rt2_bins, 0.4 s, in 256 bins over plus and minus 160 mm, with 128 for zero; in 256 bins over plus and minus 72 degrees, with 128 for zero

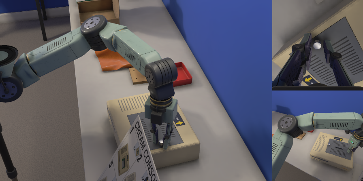R 681 -345 883, 0 -1 -100, -82 57 0, 23. Camera 436 -1158 1706, 17 78 -60, 97 -24 -4

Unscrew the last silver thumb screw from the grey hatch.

0 128 128 128 129 128 43 206
